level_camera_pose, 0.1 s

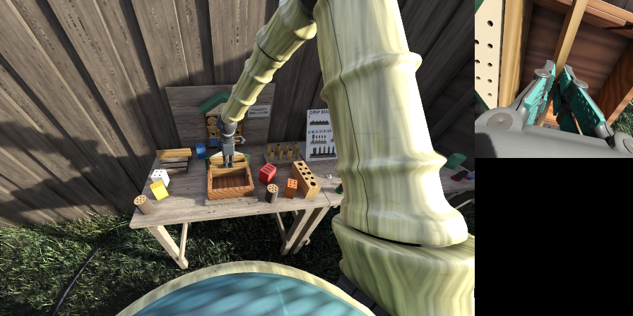R -46 562 580, -1 100 -1, 12 -1 -99, 9. Base. Camera 669, 0 67 74, 100 0 0
R489641395499600499512499401009 B500500500

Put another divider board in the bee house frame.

R489642395499600499512499401000
